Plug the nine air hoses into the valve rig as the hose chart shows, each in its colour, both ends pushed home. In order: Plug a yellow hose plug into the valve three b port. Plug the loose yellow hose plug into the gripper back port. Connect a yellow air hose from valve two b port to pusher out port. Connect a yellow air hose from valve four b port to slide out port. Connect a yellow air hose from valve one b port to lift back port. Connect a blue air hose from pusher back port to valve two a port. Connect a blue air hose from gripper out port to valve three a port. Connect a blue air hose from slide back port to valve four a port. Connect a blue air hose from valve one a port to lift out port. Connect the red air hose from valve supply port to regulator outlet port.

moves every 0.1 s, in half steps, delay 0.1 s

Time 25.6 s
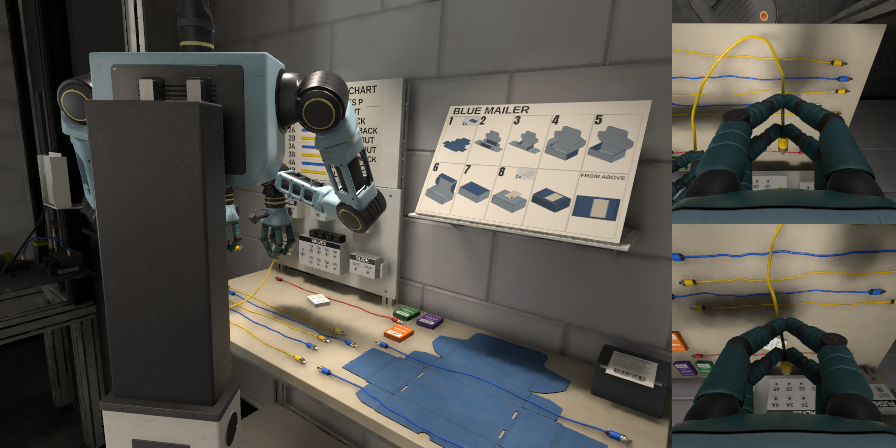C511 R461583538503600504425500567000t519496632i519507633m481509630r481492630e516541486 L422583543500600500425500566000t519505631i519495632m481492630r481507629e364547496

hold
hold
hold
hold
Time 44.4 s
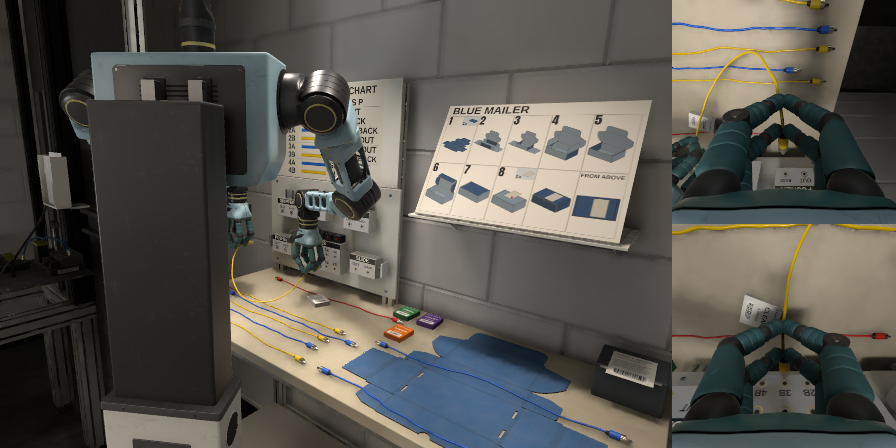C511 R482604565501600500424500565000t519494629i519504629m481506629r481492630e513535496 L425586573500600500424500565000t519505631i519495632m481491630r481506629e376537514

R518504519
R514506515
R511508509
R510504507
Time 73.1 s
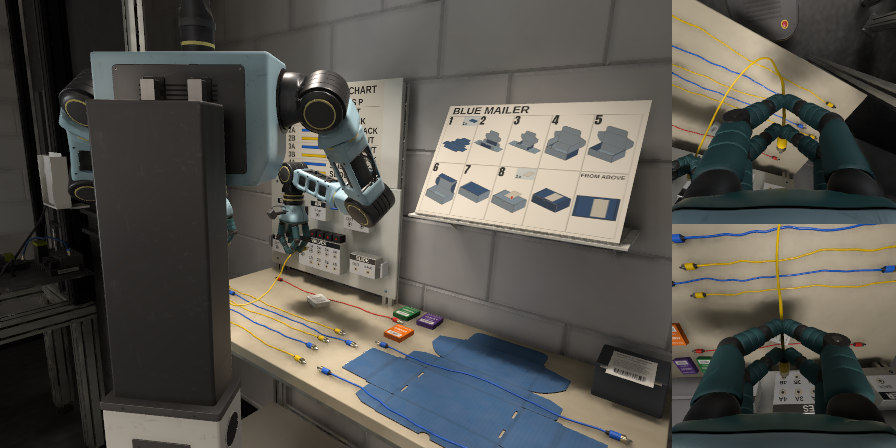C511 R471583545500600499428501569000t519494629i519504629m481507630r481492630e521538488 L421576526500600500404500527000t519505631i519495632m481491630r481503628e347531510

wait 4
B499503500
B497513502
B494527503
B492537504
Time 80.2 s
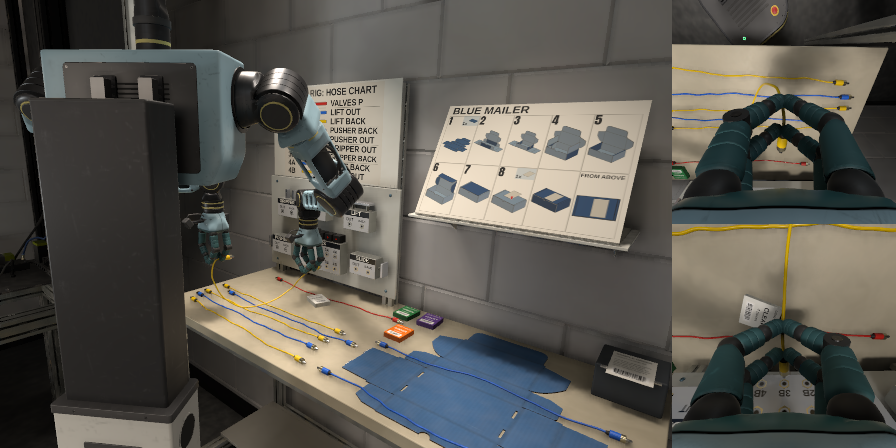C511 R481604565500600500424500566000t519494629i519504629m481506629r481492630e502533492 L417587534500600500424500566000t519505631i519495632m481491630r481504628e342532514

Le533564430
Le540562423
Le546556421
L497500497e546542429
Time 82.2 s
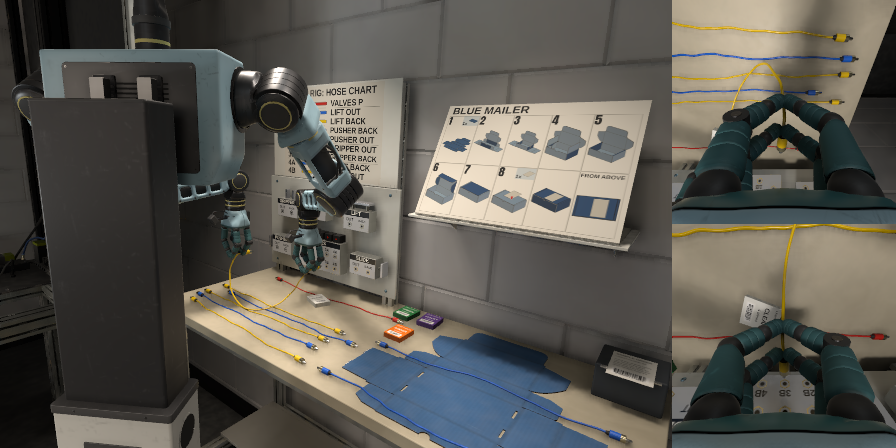C511 R481604564500600501424500566000t519494629i519504629m481506629r481492630e503533492 L427589554499600500424499565000t519505631i519495632m481491630r481504628e367539507

hold
hold
L497498497
hold
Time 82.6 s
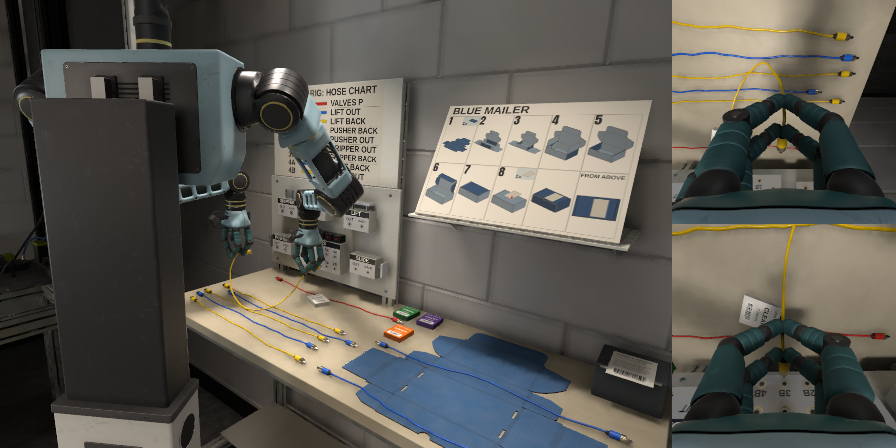C511 R481604565500600500424500566000t519494629i519504629m481506629r481492630e502533492 L427589555499600500424499565000t519505631i519495632m481491630r481504628e367539507

hold
hold
R500498500
R507500510500502500500
R512502519500504500500
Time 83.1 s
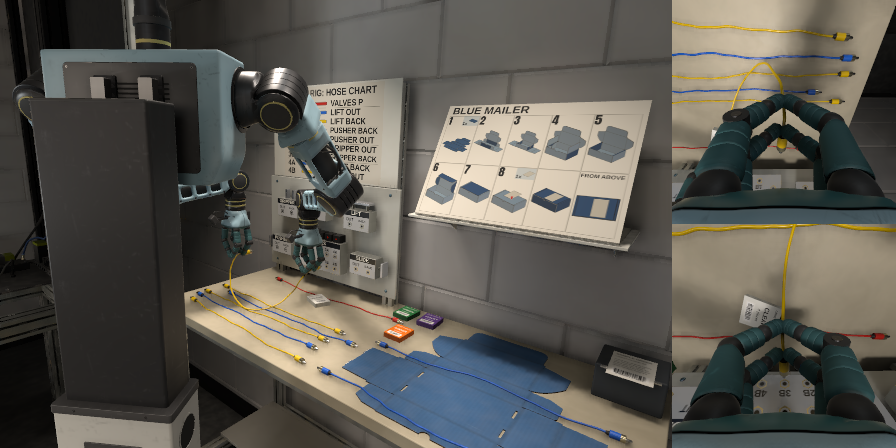C511 R481604565500600500424500566000t519494629i519504629m481506629r481492630e502533492 L427589555499600500424499565000t519505631i519495632m481491630r481504628e367539507

R515504522
R514504517
R510502510
R507504504
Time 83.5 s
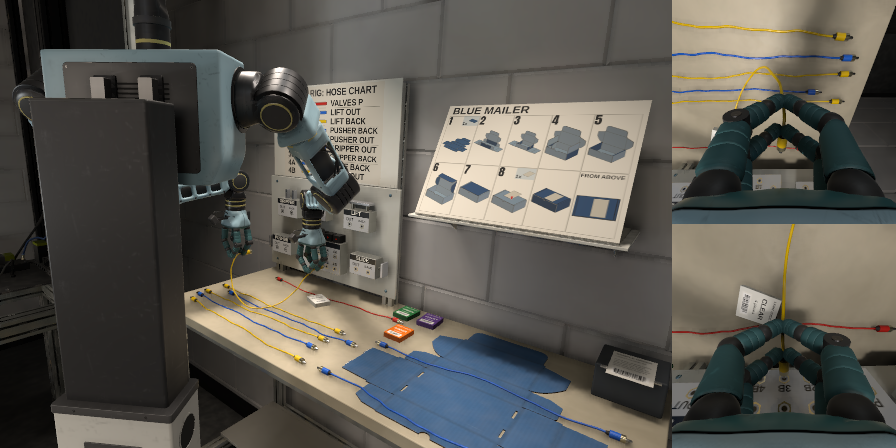C511 R484605568500600500426500567000t519494629i519504629m481506629r481492630e500531495 L427589555499600500424499565000t519505631i519495632m481491630r481504628e367539507

R504502502
hold
hold
hold
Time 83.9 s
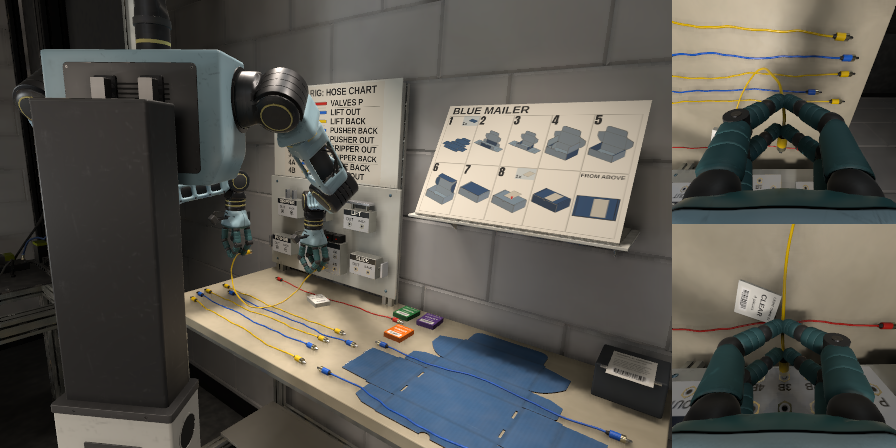C511 R485606569500600500426500567000t519494629i519504629m481506629r481492630e500531496 L427589555499600500424499565000t519505631i519495632m481491630r481504628e367539507

Rr500521489
Rt500510495i500485492m500484491r500519490
Rt500509496i500486493m500485492r500518491
hold
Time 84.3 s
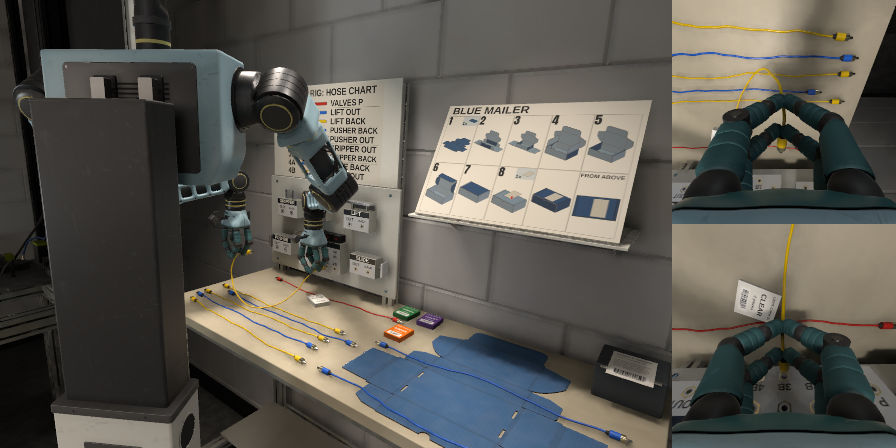C511 R485606570500600500426500567000t519494629i519504629m481506629r481492630e500531496 L427589555499600500424499565000t519505631i519495632m481491630r481504628e367539507

Rt500508497i500488494m500486493r500516492
hold
Rt500509496i500487493m500485492r500517491
Rt500510495i500485492m500484491r500519490
Rt500511495i500484492m500483491r500520490
Rt500512494i500483491m500481490r500521489
Ri500482490m500480489r500522488
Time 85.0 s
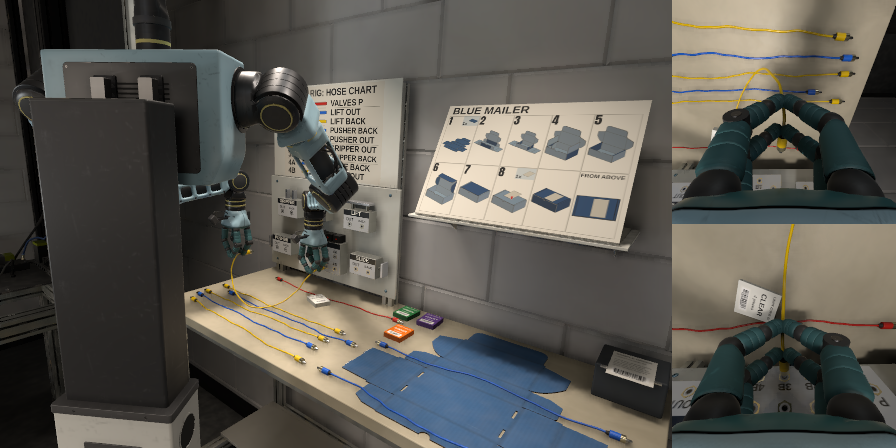C511 R485606569500600500426500567000t519494629i519504629m481506629r481492630e500531496 L427589555499600500424499565000t519505631i519495632m481491630r481503628e367539507

Rt500512494
hold
hold
hold
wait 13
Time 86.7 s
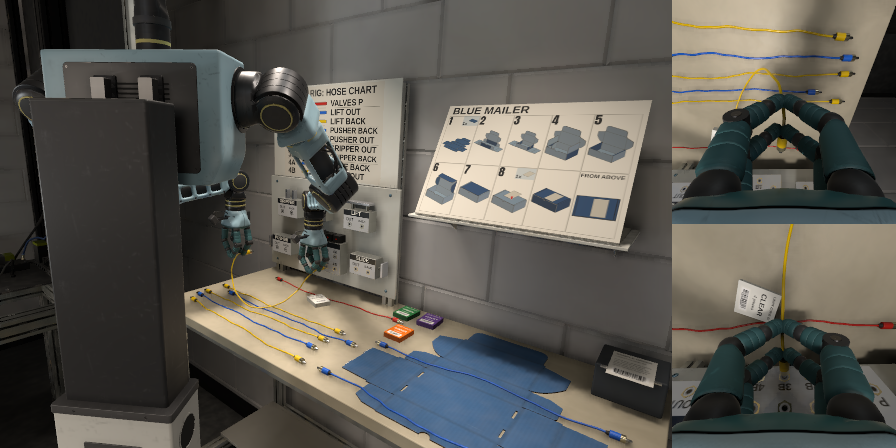C511 R485606569500600500426500567000t519494629i519504629m481506629r481492631e500531496 L427589555499600500424499565000t519505631i519495632m481491630r481503628e367539507

hold
hold
hold
hold
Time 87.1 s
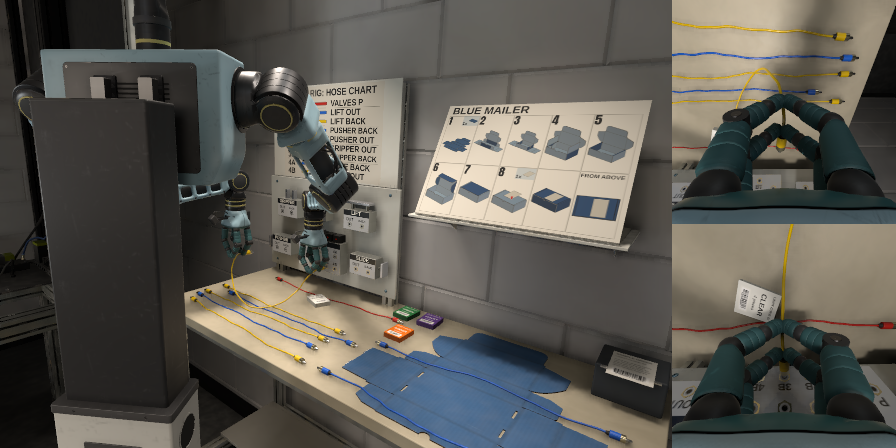C511 R485606569500600500426500567000t519494629i519504629m481506629r481492630e500531496 L427589555499600500424499565000t519505631i519495632m481491630r481503628e367539507

hold
R500498500
R501498501
hold
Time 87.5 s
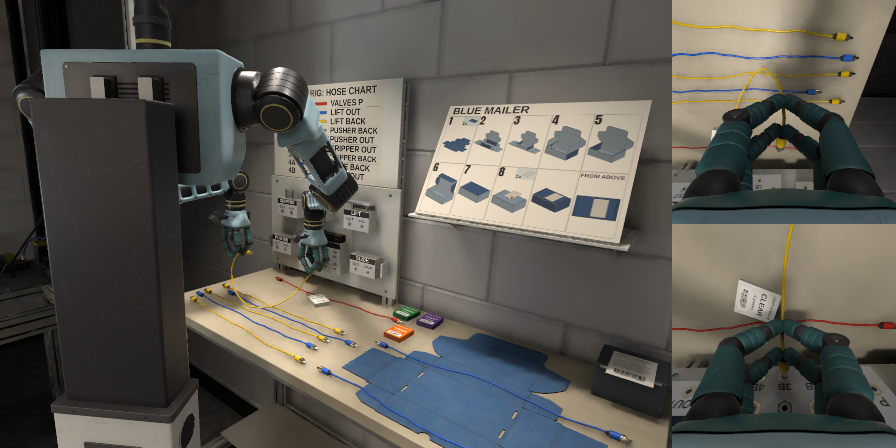C511 R485606570500600500426500567000t519494629i519504629m481506629r481492630e499531496 L427589555499600500424499565000t519505631i519495632m481491630r481503628e367539507

hold
hold
hold
hold
R501498501
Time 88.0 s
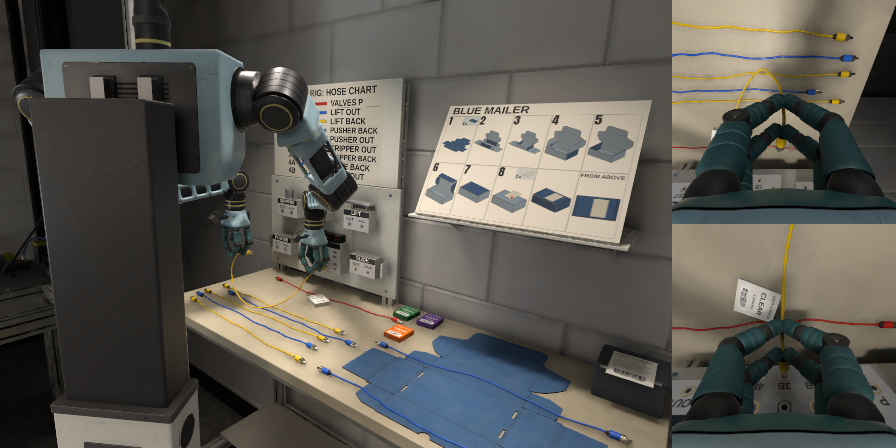C511 R485606570500600500426500567000t519494629i519504629m481506629r481492630e499531497 L427589555499600500424499565000t519505631i519495632m481491630r481503628e367539507

hold
R501498501
hold
hold
R504500502
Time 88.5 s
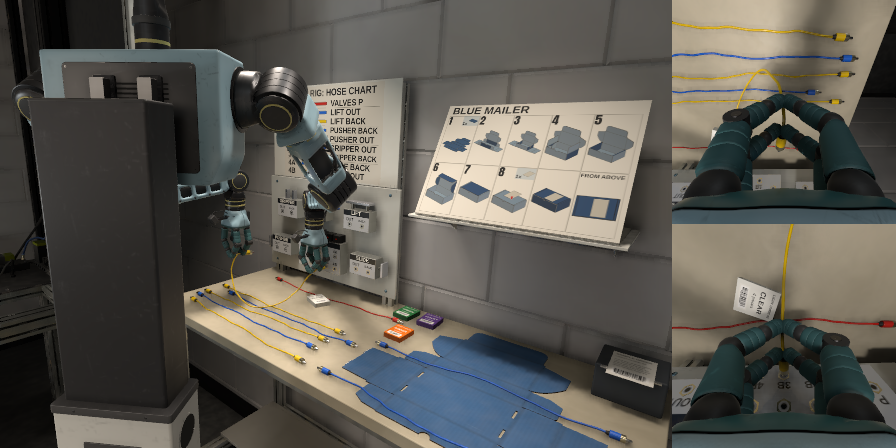C511 R485606570500600500426500567000t519494629i519504629m481506629r481492630e499530497 L427589555499600500424499565000t519505631i519495632m481491630r481503628e367539507

R506500503
hold
R501498501500500500500t500510495i500485492m500483491r500519490
R501498501t500506498i500491496m500489495r500513494
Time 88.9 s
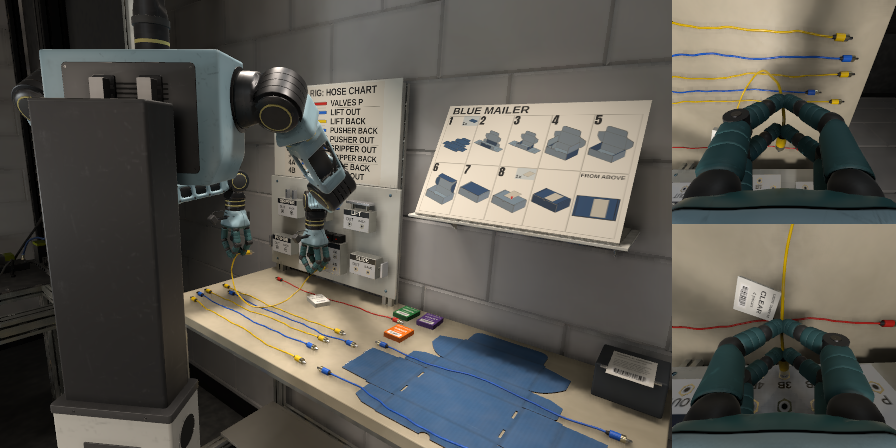C511 R486606570500600500426500567000t519494629i519504629m481506629r481492630e499530498 L427589554499600501424499565000t519505631i519495632m481491630r481503628e368539507

Rt500502499i500497499m500495498r500507497
hold
Rt500503499i500496498
hold
R503498500
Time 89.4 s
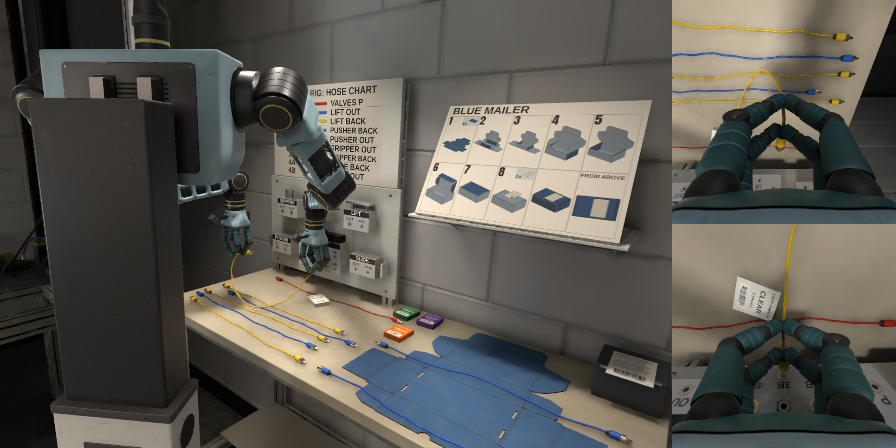C511 R486606571500600500426500567000t519492630i519505630m481507630r481491631e498530498 L427589555499600500424499565000t519505631i519495632m481491630r481503628e368539507

R504498502
R507498504
hold
R501498501
hold
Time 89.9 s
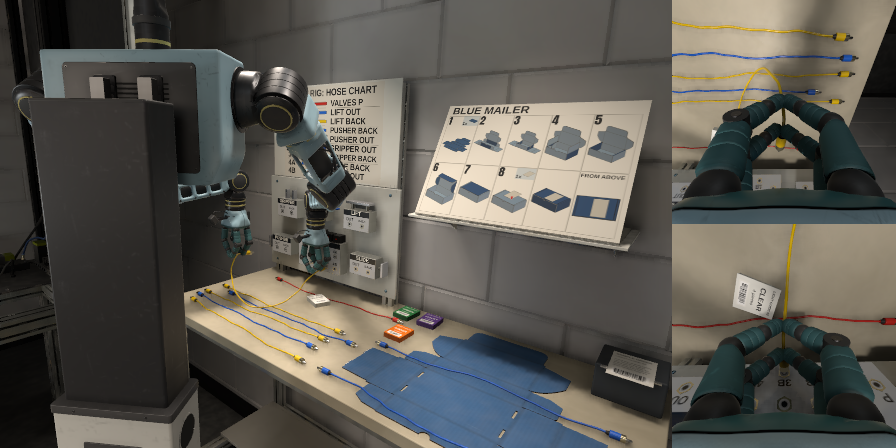C511 R487606571500600500426500567000t519493630i519505630m481505629r481494629e498530498 L427589555499600500424499565000t519505631i519495632m481491630r481503628e368539507

Rt500503501i500499502m500499502r500501502
hold
R500498497t500495500i500506501m500506501r500495501
R499500493500498500500r500494500
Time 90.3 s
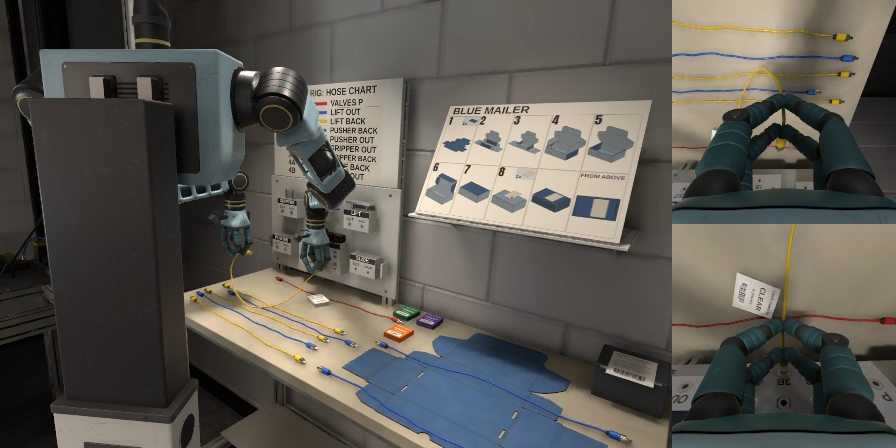C511 R487605571500600500426500567000t519493632i519506632m481506631r481493631e498530498 L427589555499600500424499565000t519505631i519495632m481491630r481503628e368539507

R496500490500496500500r500494499
R495504489
R495506491r500499500
R497510494r500501500
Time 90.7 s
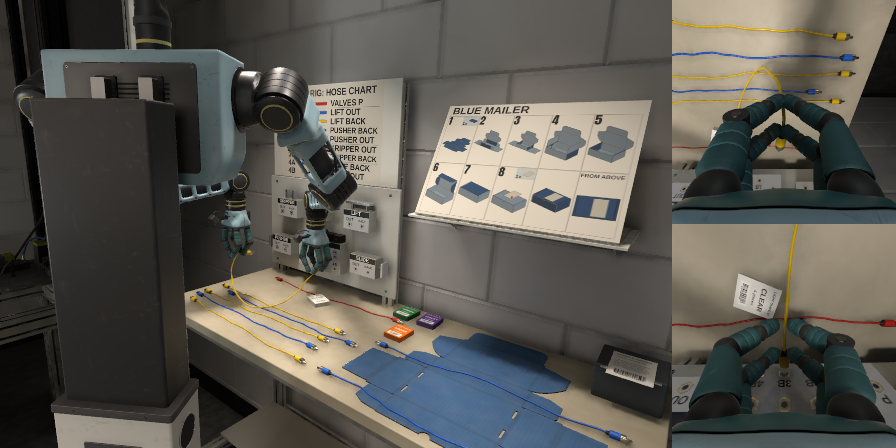C511 R486606571500600500425500566007t519488631i519511631m481511631r481487631e499530497 L428589555499600500424499565000t519505631i519495632m481491630r481503628e368539507

R497510497
hold
hold
hold
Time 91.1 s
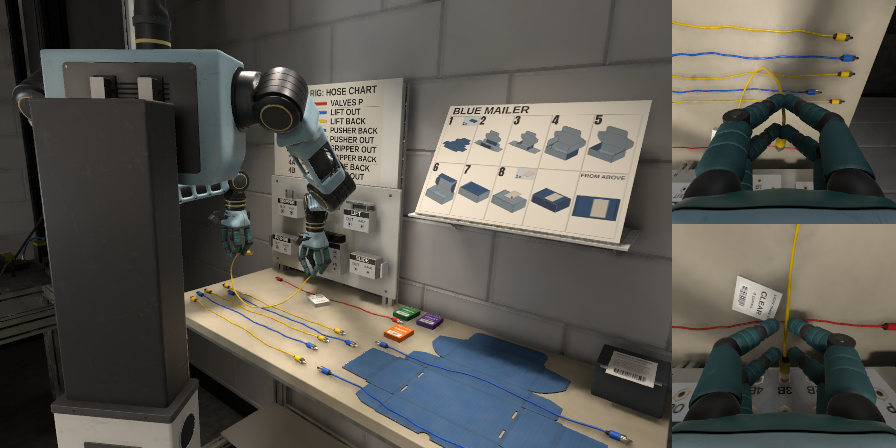C511 R486608570500600500425500566008t519488631i519512631m481512631r481488631e498531498 L427589555499600500424499565000t519505631i519495632m481491630r481503628e367539507

hold
R499498496
Rt500504500i500495500m500495500r500505500
hold
Rt500504500i500495500m500495500
Rt500504500i500495500m500500499r500505500
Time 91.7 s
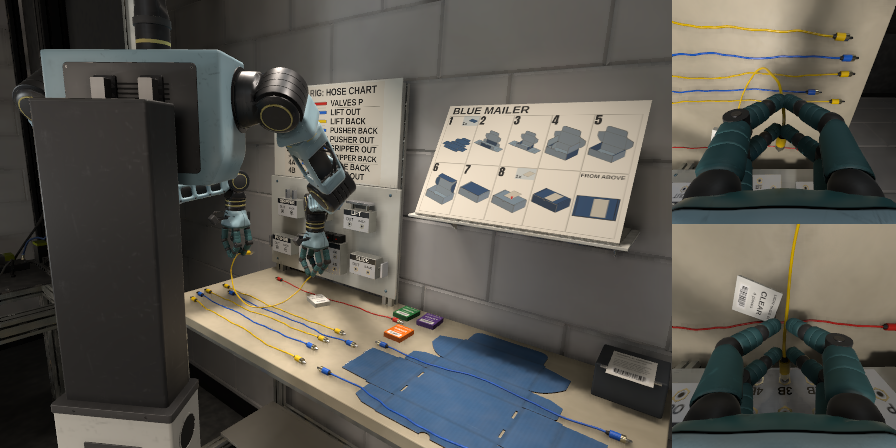C511 R486608570500600500424500566002t519491631i519509631m481509631r481491631e498531497 L427589555499600500424499565000t519505631i519495632m481491630r481503628e367539507

Rt500504501i500495500m500500499r500506500
Rt500505500i500494499r500506499
Rt500506499i500494499r500501499
Rt500504498i500494498m500496499r500505498
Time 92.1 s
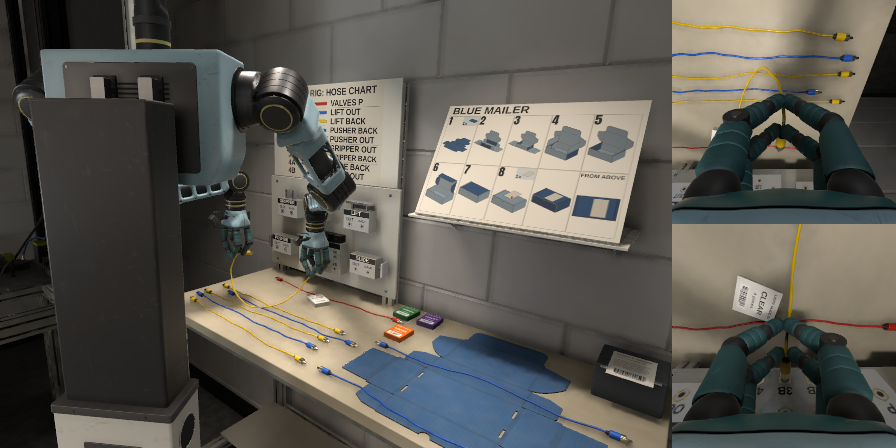C511 R486608570500600500425500566000t519493632i519506632m481511632r481493632e498531497 L427589555499600500424499565000t519505631i519495632m481491630r481503628e367539507

Rt500509495i500485492m500486494r500514493
R497496497t500516491i500475485m500477488r500524487
R497492497t500520488i500469479m500471483r500530481
R499490499i500470480
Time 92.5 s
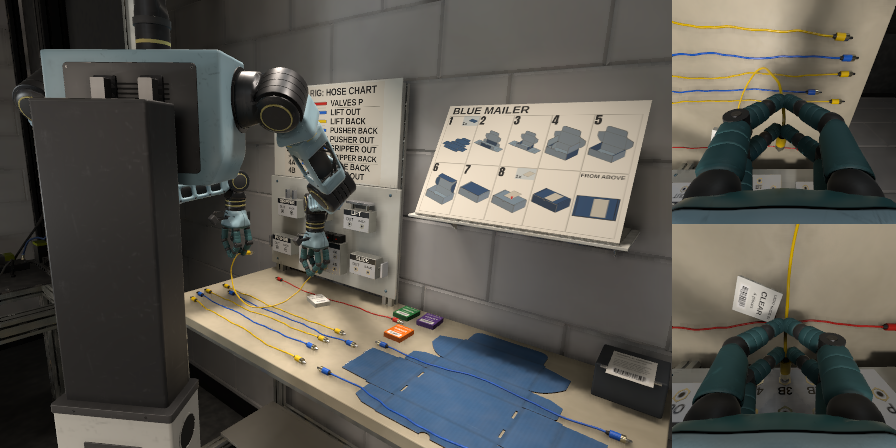C511 R486608570500600500424500566000t519495631i519505632m481510631r481494631e498531497 L427589555499600500424499565000t519505631i519495632m481491630r481503628e367539507

R499490499t500519489
R499492499
hold
hold
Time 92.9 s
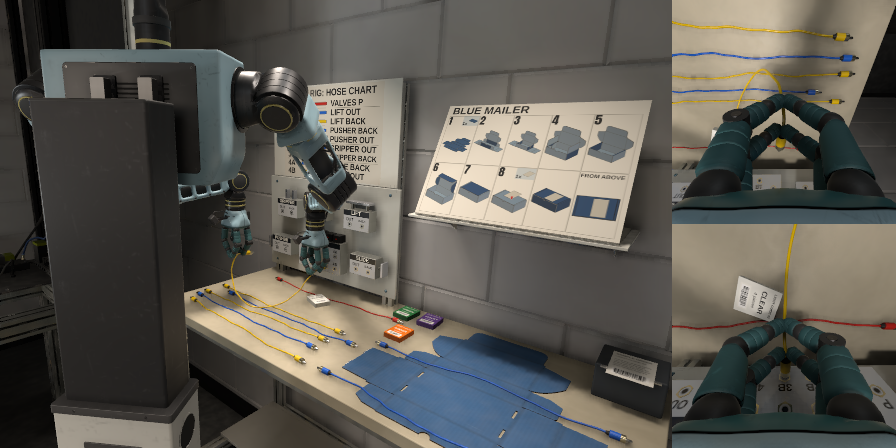C511 R486606570500600500424500566000t519496631i519505632m481510631r481495631e499531497 L427589555499600500424499565000t519505631i519495632m481491630r481503628e367539507

hold
R501496499
R504494499
R506494500
R506496503
R508498506
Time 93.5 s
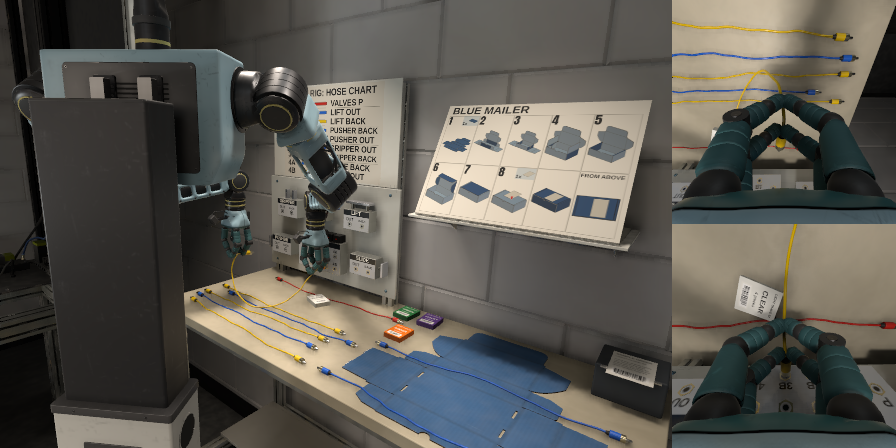C511 R486606570500600500424500565000t519496631i519505632m481510631r481495631e499530497 L427589555499600500424499565000t519505631i519495632m481491630r481503628e367539507

R508498509
hold
hold
hold
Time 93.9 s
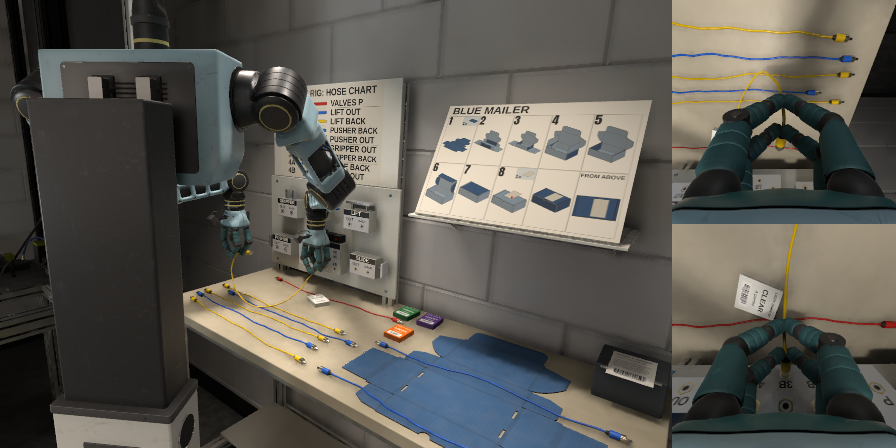C511 R487606570500600499424500565000t519496631i519505632m481510631r481494631e498530498 L427589554500600501424499565000t519505631i519495632m481491630r481503628e368539507

hold
R510498504
R511498503
R513498505
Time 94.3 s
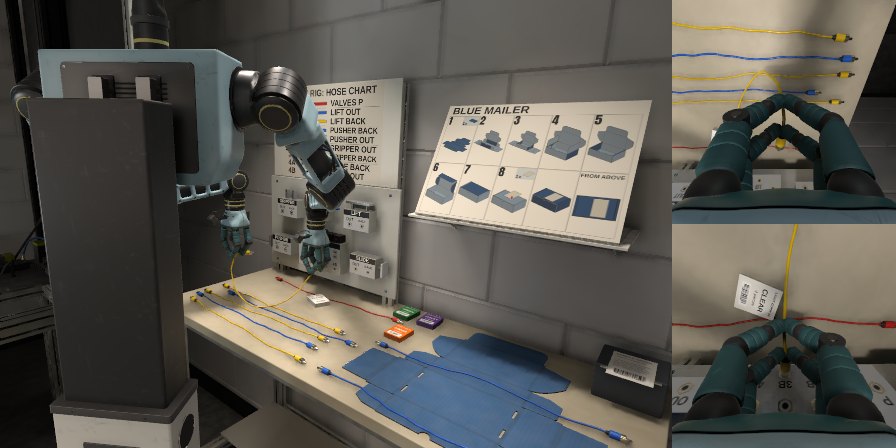C511 R487606571500600499424500565000t519496631i519505632m481510631r481494631e498530498 L427589554500600501424499565000t519505631i519495632m481491630r481503628e368539507

R514498506
hold
hold
R508498506
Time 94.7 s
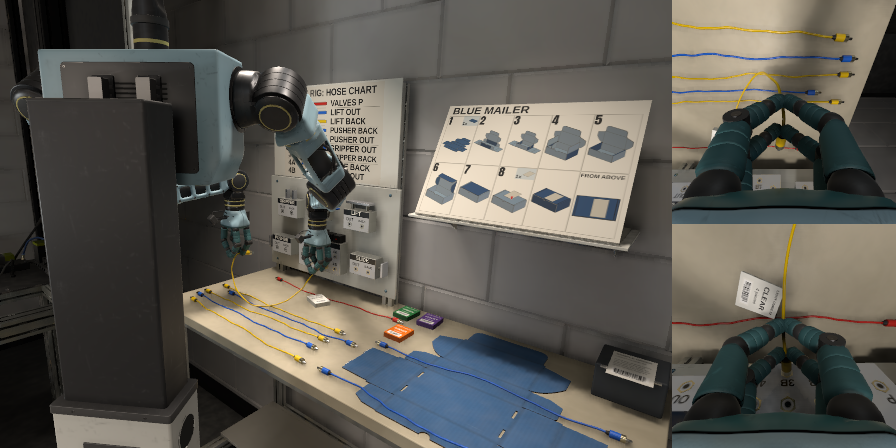C511 R488606571500600499424500565000t519496631i519505632m481510631r481495631e498530498 L427589554500600501424499565000t519505631i519495632m481491630r481503628e368539507

hold
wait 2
R508498506
R510498507
hold
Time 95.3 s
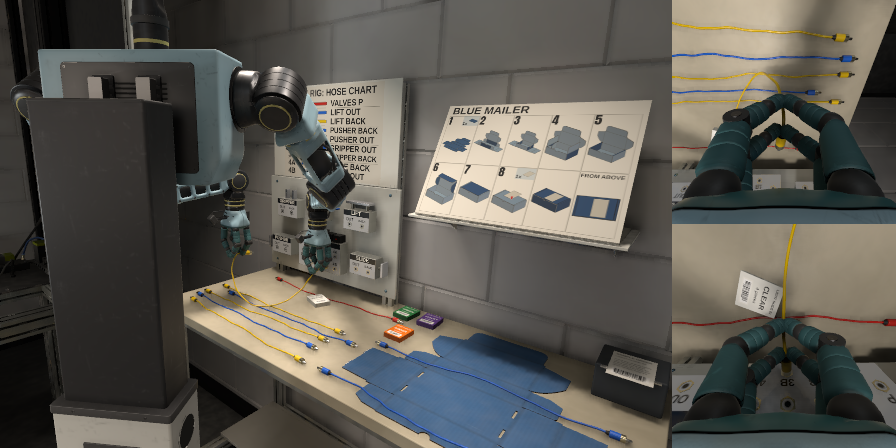C511 R488606571500600499424500565000t519496631i519505632m481510631r481495631e498529499 L427589554500600501424499565000t519505631i519495632m481491630r481503628e368539507

hold
hold
R506496500
R502496496t500512493i500479486m500479488r500521487
